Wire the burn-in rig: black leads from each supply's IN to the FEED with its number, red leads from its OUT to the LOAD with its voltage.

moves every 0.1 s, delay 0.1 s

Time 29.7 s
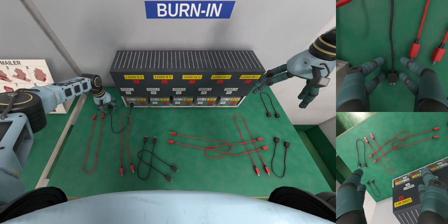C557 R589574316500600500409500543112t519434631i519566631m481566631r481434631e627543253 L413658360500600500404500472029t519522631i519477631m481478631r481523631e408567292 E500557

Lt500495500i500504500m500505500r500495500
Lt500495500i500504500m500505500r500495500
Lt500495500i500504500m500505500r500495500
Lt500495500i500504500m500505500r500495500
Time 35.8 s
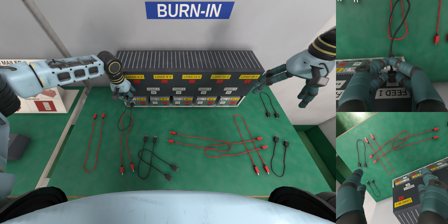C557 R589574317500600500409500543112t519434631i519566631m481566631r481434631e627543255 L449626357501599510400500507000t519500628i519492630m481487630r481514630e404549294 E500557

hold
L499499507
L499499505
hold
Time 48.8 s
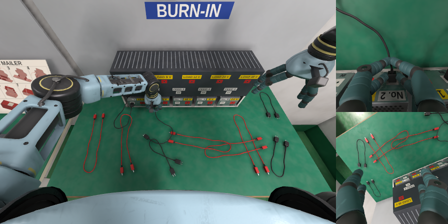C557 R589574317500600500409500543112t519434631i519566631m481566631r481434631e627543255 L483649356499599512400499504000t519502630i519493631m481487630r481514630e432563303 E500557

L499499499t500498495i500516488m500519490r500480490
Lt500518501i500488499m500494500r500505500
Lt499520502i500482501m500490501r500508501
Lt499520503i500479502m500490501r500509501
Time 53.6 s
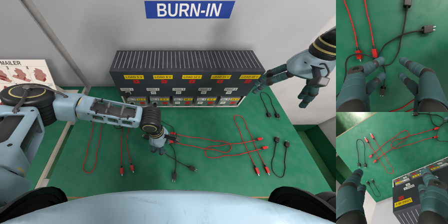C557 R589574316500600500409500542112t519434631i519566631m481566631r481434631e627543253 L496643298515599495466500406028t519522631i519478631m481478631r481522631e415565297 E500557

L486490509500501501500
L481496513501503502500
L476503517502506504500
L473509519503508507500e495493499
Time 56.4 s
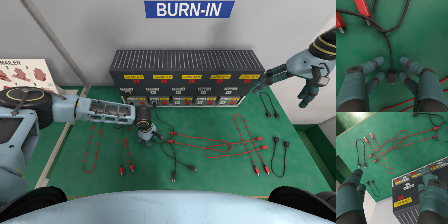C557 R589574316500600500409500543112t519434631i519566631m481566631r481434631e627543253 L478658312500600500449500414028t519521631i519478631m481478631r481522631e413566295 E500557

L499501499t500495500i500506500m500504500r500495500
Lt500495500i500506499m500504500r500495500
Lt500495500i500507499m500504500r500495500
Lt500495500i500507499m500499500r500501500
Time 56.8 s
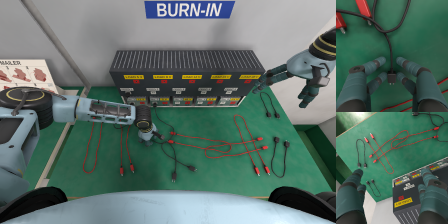C557 R589574316500600500409500543112t519434631i519566631m481566631r481434631e627543253 L478658312500600500449500414018t519515631i519480632m481483631r481516631e413566295 E500557

Lt500495500i500506500m500499500r500501500
Lt500495500i500505500
Lt500494500i500505500
Lt500494500i500505500
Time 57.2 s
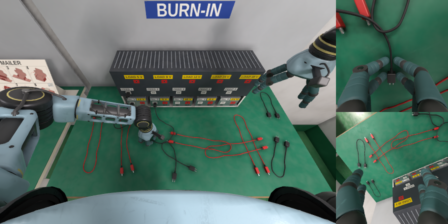C557 R589574316500600500409500543112t519434631i519566631m481566631r481434631e627543254 L478658312500600500449500414006t519510632i519487631m481482631r481516631e413566296 E500557

Lt500495499i500505500
Lt500493499i500505500
Lt500492499i500506500
Li500507499
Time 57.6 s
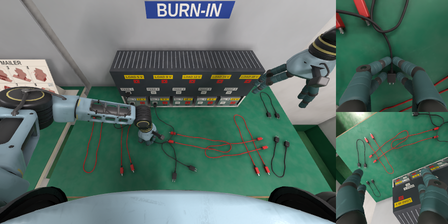C557 R589574316500600500409500543112t519434631i519566631m481566631r481434631e627543254 L478657312500600499449500414000t518508632i519491632m481482631r481517631e413566296 E500557

Li500508499
Lt500486493i500517492m500514495r500485495
Lt500469479i500540468m500539476r500461475
Lt500457462i500551441m500551452r500449451
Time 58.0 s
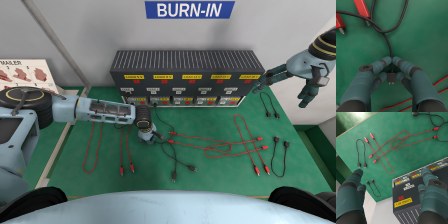C557 R589574316500600500409500543112t519434631i519566631m481566631r481434631e627543254 L478657312500600499449499414000t518507634i519492633m481483631r481515631e413566296 E500557

Lt500456457i500551432m500552444r500449442
L500500500
L499497500
L499492500t501457459
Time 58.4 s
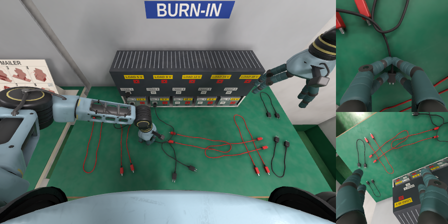C557 R589574316500600500409500542112t519434631i519566631m481566631r481434631e627543254 L478657312500600500449500414000t518505632i519494632m481486630r481514631e413566296 E500557

L499484499
L500478499
L500474498
L500478499e496487501
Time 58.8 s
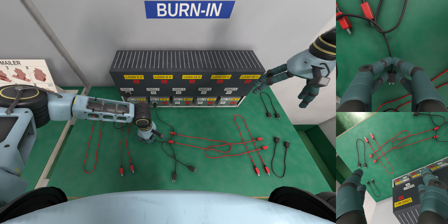C557 R589574316500600500409500543112t519434631i519566631m481566631r481434631e627543253 L478652312500600500449500414000t518505632i519494632m481486630r481513631e411564295 E500557

L499486499
hold
hold
L499499499
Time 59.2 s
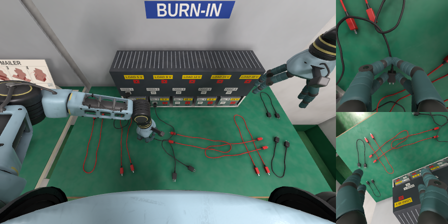C557 R589574316500600500409500543112t519434631i519566631m481566631r481434631e627543253 L478648312500600500449500414000t518505632i519494632m481486630r481513631e410561295 E500557

hold
L499498500500502500500
L501491507500507501500
L502483515501515501500
L504474523501525501500
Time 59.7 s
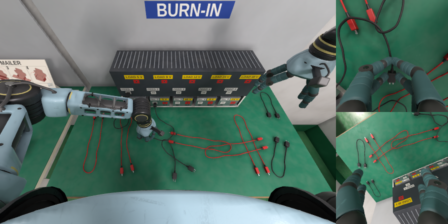C557 R589574316500600500409500543112t519434631i519566631m481566631r481434631e627543253 L478647313500600500446500416000t518505632i519494632m481486630r481513631e411560296 E500557

L505468529501534501500
L506465531502539502500
L506465532502542502500e511480507
L505468532502541502500e510481506
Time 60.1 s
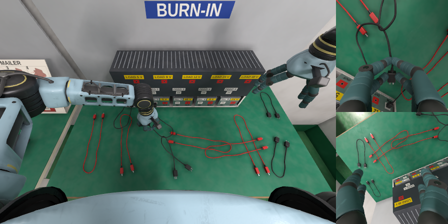C557 R589574316500600500409500543112t519434631i519566631m481566631r481434631e627543253 L480637322498600502419500441000t518505632i519494632m481486630r481513631e413555297 E500557

L504472533502539501500e511483506
L503477533502534501500
L503482533502529500500
L502487532502521500500
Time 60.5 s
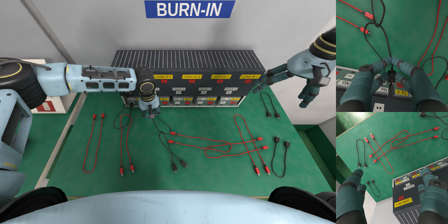C557 R589574316500600500409500542112t519434631i519566631m481566631r481434631e627543253 L482627333498600504402499480000t518505632i519494632m481486630r481513631e416549299 E500557

L501492532501514500500
L500497529501508500500
L500500526
L499502517
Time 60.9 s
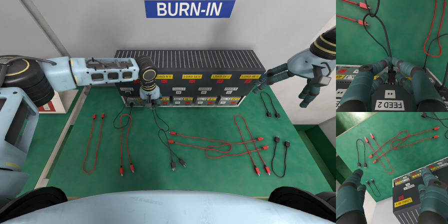C557 R589574316500600500409500542112t519434631i519566631m481566631r481434631e627543253 L483625344499600505400499497000t518505631i519494632m481486630r481513631e420549301 E500557

hold
L499500502
L499499500501500500500
L499499499
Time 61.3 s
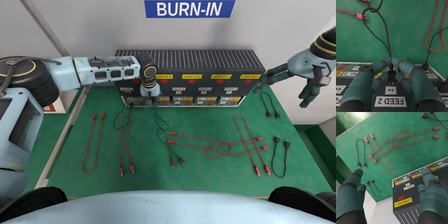C557 R589574316500600500409500543112t519434631i519566631m481566631r481434631e627543253 L483625347499600506400499497000t518505631i519494632m481486630r481513631e422550301 E500557

hold
hold
L499500502
L499500506499500500500
L500500509
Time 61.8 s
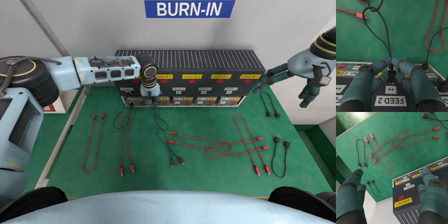C557 R589574316500600500409500543112t519434631i519566631m481566631r481434631e627543253 L483625348499600506400499497000t518505631i519494632m481486630r481513631e422550302 E500557

L500499509
L500499509
L499499508
L498499507
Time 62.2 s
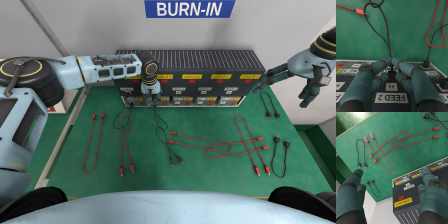C557 R589574316500600500409500542112t519434631i519566631m481566631r481434631e627543253 L483625351499600505400499497000t518505631i519494632m481486630r481513631e425551302 E500557

L499499506
L499499507502500500500
L499499507503500500500
L499499509504500500500
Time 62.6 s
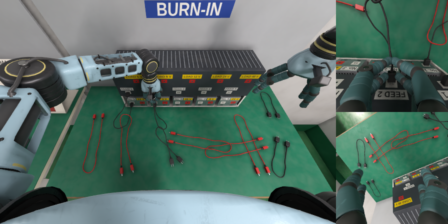C557 R589574316500600500409500543112t519434631i519566631m481566631r481434631e627543253 L483625354499600506400499497000t518505631i519494632m481486630r481513631e426551303 E500557

L499498511505500500500
L499499513505500500500e505496501
L499499515505500500500
hold
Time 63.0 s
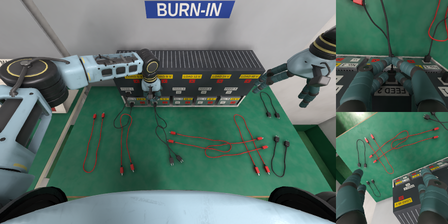C557 R589574316500600500409500543112t519434631i519566631m481566631r481434631e627543255 L483626357498600509400499497000t518505631i519494632m481486630r481514631e427552304 E500557

hold
L498499508
L498499505
hold
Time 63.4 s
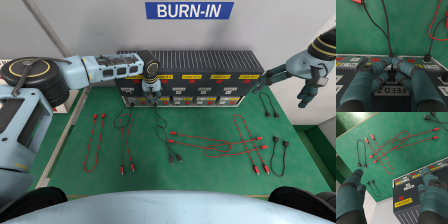C557 R589574317500600500409500543112t519434631i519566631m481566631r481434631e627543255 L483626358498599511400498498000t518505631i519494632m481486630r481514631e428552305 E500557

L499499505
hold
hold
R489509499500504500500t500506500i500494500m500494500r500506500 L499499502
R477519497500510500500t500512500i500488500m500488500r500512500 L499499499t501459462i500549435m500550446r500449444
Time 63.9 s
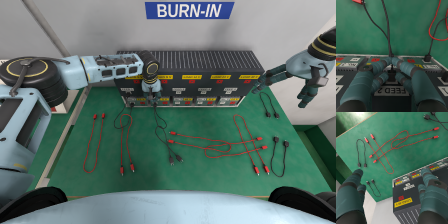C557 R589574317500600500409500543112t519434631i519566631m481566631r481434631e627543255 L483626357498599511400499498000t518505631i519494632m481486630r481514631e427551304 E500557

R462533495500519499500t500512500i500488500m500488500r500512500 L499499498t501468474i500543456m500544463r500455462
R450542491500526500500t500511500i500489500m500489500r500511500 Lt501493493i500517486m500519490r500481489
R442548488500533500500t500511500i500489500m500489500r500511500 Lt501515499i500487499m500495500r500506500
R438551487500538501500t500511500i500489500m500489500r500511500 Lt501518500i500482500m500491501r500509500
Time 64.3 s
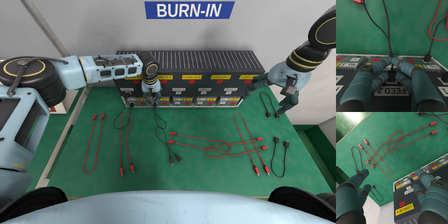C557 R580583315501600500418501557090t519447631i519553631m481553631r481447631e626544256 L483626355498599512400499497000t518506631i519495631m481486630r481514631e426551303 E500557

R436552487501543501500t500511500i500489500m500489500r500511500 Lt500519501i500479501m500490501r500509501
R436553487501545501500t500511500i500489500m500489500r500511500 Lt500509501i500488501m500493501
R435554487501547501500t500511500i500489500m500489500r500511500e475513546 Lt500501500i500496500m500498500r500502500
R436554487501548501500t500512500i500489500m500489500r500511500e467516548 Li500501500
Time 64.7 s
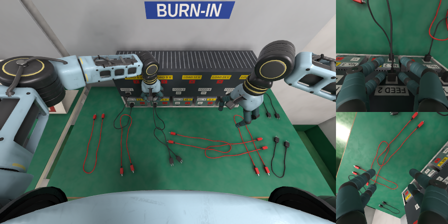C557 R560600311501600500452501588064t519461631i519541632m481541632r481459632e621546267 L483626355498599512400499497032t519525631i519476631m481477631r481523631e426551302 E500557

R437553485501548501500t500512500i500489500m500489500r500511500e464517547 Lm500501500
R440551483501547501500t500506500i500488500m500488500r500512500 L499497498
R446549477501544501500t500505499i500494499m500494499r500506499 L499489493
R452547471501541501500i500494499m500494499r500506499 L499479486
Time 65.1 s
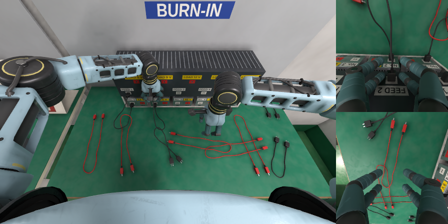C557 R540618307502600500503500600038t519475632i519528632m481528632r481472632e610552283 L483626355498599512400499497030t519523631i519477631m481477631r481523631e426550302 E500557

R458546460501539501500t500508498i500490497m500490497r500510497 L498472473
R464546452501537501500t500501500i500499500m500499500r500501500 L494469462500499500500
R471545450501533502500t500507498i500488497m500488497r500512497 L482467454499497500500
R477542455501528501500t500498501i500502501m500502501r500498501e477535503 L469466451498494500500e456479478
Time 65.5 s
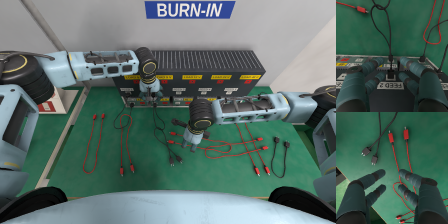C557 R525634296502600500547499588024t519480630i519520630m481520630r481480630e599562291 L482618348498599513400499497030t519523631i519477631m481477631r481523631e420546300 E500557

R484537467500522501500e483529500 L455465451497492499500e448480470
R490532479500516501500 L445465452496490499500
R495521489 L439464454495488499500
Rt500499500 L437462455495487500500
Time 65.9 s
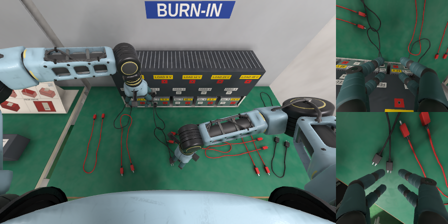C557 R519646284501600500569500572026t519478631i519521631m481521631r481479631e592573292 L470607333499599511401500490029t519523631i519477631m481477631r481523631e404540292 E500557

R500503498 L435460460495487500500
L432459467495487500500
R501500499 L430459476495487499500
L429458484495487499500
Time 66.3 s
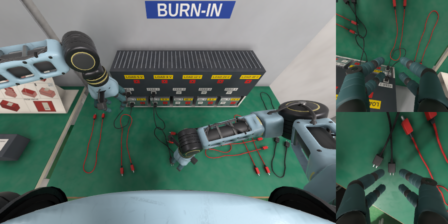C557 R519649284500600500572500570028t519478631i519522631m481522631r481478631e592575291 L449594320499600507403501475029t519523631i519477631m481477631r481523631e387538274 E500557

L431459489495488499500
L435461493496490500500
L445467495497492500500
L456473496498494500500
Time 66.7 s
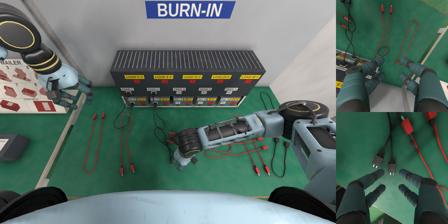C557 R519649284500600500572500570028t519478631i519522631m481522631r481478631e592575291 L427581316500600502407501463029t519523631i519477631m481477631r481523631e378541258 E500557

L472483497
hold
hold
hold
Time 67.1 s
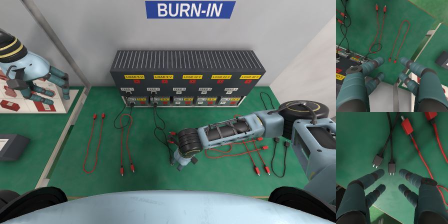C557 R519649284500600500572500570028t519478631i519522631m481522631r481478631e593575291 L415575316501600501409501458029t519523631i519477631m481477631r481523631e377542253 E500557

hold
L501499499
hold
R502500499 L502499499
L503499499
hold
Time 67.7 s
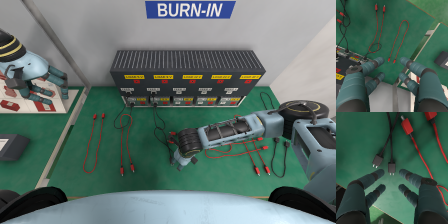C557 R519649284500600500572500570028t519478631i519522631m481522631r481478631e592575291 L415574316500600500409500458029t519523631i519477631m481477631r481523631e377542253 E500557

hold
hold
hold
R502510499500501500500
R503519499
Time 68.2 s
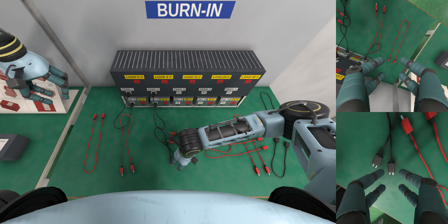C557 R519649284500600500572500570028t519478631i519522631m481522631r481478631e593574291 L415574316500600500409500458029t519523631i519477631m481477631r481523631e377541253 E500557

R503525499
R501523500
R497516502
R493508506
